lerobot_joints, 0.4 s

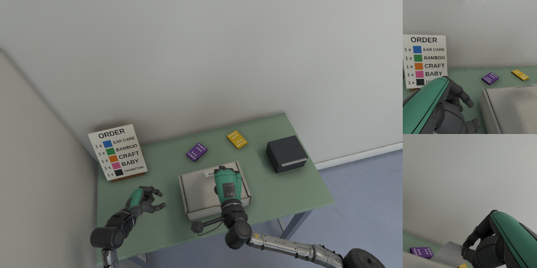R joints 76 2 -65 85 -17 -76 75, 677 106 198, 70 6 -71, 71 -10 69, 0, tips 15 38 124, 17 48 125, 7 45 63, -10 43 56, -22 42 51. L joints 47 39 0 93 61 -77 34, 640 301 156, 15 -63 -76, -98 -22 -1, 11, tips 15 -28 124, 15 -65 125, 6 -44 75, -10 -40 66, -21 -39 60. Torso joints 163. Base. Camera 308 149 933, 59 -2 -81, -14 -99 -8
{"right_j1.pos": 76.4, "right_j2.pos": 1.7, "right_j3.pos": -64.8, "right_j4.pos": 84.8, "right_j5.pos": -16.5, "right_j6.pos": -76.2, "right_j7.pos": 74.8, "right_grip.pos": 0, "right_thumb_x.pos": 15.1, "right_thumb_y.pos": 37.6, "right_thumb_z.pos": 123.7, "right_index_x.pos": 17.3, "right_index_y.pos": 48.2, "right_index_z.pos": 124.6, "right_middle_x.pos": 6.7, "right_middle_y.pos": 45.1, "right_middle_z.pos": 62.9, "right_ring_x.pos": -10.5, "right_ring_y.pos": 43.1, "right_ring_z.pos": 55.6, "right_little_x.pos": -22.0, "right_little_y.pos": 41.9, "right_little_z.pos": 50.7, "left_j1.pos": 47.1, "left_j2.pos": 39.0, "left_j3.pos": -0.3, "left_j4.pos": 93.1, "left_j5.pos": 60.9, "left_j6.pos": -76.5, "left_j7.pos": 33.6, "left_grip.pos": 12, "left_thumb_x.pos": 14.8, "left_thumb_y.pos": -28.1, "left_thumb_z.pos": 124.2, "left_index_x.pos": 15.4, "left_index_y.pos": -65.2, "left_index_z.pos": 125.2, "left_middle_x.pos": 6.4, "left_middle_y.pos": -43.9, "left_middle_z.pos": 74.5, "left_ring_x.pos": -9.6, "left_ring_y.pos": -40.3, "left_ring_z.pos": 65.8, "left_little_x.pos": -21.4, "left_little_y.pos": -39.2, "left_little_z.pos": 59.6, "t1.pos": 162.7, "forward.pos": 0.0, "left.pos": 0.0, "turn_left.pos": 0.0}

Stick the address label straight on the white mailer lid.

{"right_j1.pos": 73.3, "right_j2.pos": 0.0, "right_j3.pos": -67.7, "right_j4.pos": 82.8, "right_j5.pos": -20.9, "right_j6.pos": -75.9, "right_j7.pos": 79.0, "right_grip.pos": 0, "right_thumb_x.pos": 17.1, "right_thumb_y.pos": 46.6, "right_thumb_z.pos": 120.7, "right_index_x.pos": 18.3, "right_index_y.pos": 40.2, "right_index_z.pos": 121.6, "right_middle_x.pos": 6.7, "right_middle_y.pos": 45.2, "right_middle_z.pos": 62.9, "right_ring_x.pos": -10.3, "right_ring_y.pos": 42.6, "right_ring_z.pos": 55.7, "right_little_x.pos": -21.4, "right_little_y.pos": 41.4, "right_little_z.pos": 51.4, "left_j1.pos": 54.8, "left_j2.pos": 34.2, "left_j3.pos": -7.5, "left_j4.pos": 87.5, "left_j5.pos": 58.3, "left_j6.pos": -75.8, "left_j7.pos": 32.2, "left_grip.pos": 12, "left_thumb_x.pos": 14.9, "left_thumb_y.pos": -27.9, "left_thumb_z.pos": 124.2, "left_index_x.pos": 15.3, "left_index_y.pos": -65.5, "left_index_z.pos": 125.2, "left_middle_x.pos": 6.3, "left_middle_y.pos": -43.9, "left_middle_z.pos": 74.3, "left_ring_x.pos": -9.6, "left_ring_y.pos": -40.4, "left_ring_z.pos": 66.3, "left_little_x.pos": -21.2, "left_little_y.pos": -39.0, "left_little_z.pos": 59.8, "t1.pos": 162.0, "forward.pos": -0.1, "left.pos": 0.0, "turn_left.pos": 0.0}
